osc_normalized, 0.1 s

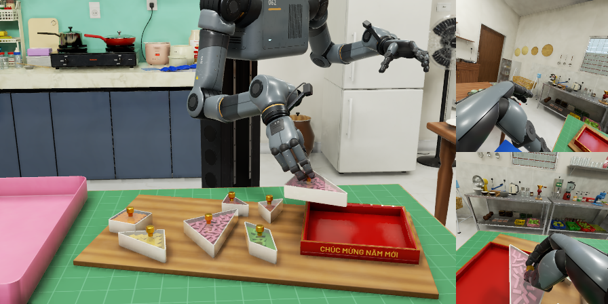R 544 -424 147, 44 25 -86, 50 -86 0, 7, tips 17 34 123, 25 59 125, 6 57 124, -14 43 56. L 455 155 325, 37 -75 -55, -93 -26 -27, 96, tips 17 13 122, 29 -106 123, 6 -107 125, -18 -107 121. Base. Camera 1196 -1323 512, -68 68 -28, 71 71 -1

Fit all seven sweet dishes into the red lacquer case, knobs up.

[0.112, 0.064, -0.001, 0.005, -0.003, -0.120, 1.00, 0.000, 0.000, 0.000, 0.000, 0.000, 0.000, 0.000, 0.000, 0.000, 0.000, 0.000, 0.000, 0.000, 0.000, 0.000, 0.000, 0.000, 0.000, -1.00, 0.000, 0.000, 0.000, 0.000, 0.000, 0.000, 0.000, 0.000, 0.000, 0.000, 0.000, 0.000, 0.000, 0.000, 0.000]
